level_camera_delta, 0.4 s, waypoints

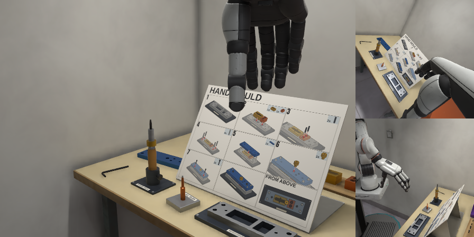R 112 113 585, 0 100 1, 37 -1 93, 136, tips 21 -16 175, 30 148 177, 6 149 178, -18 150 173, -40 147 146. Base. Camera 466, -1 26 96, 100 2 0

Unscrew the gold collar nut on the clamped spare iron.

R500501504499500500500t500500500 B586537499
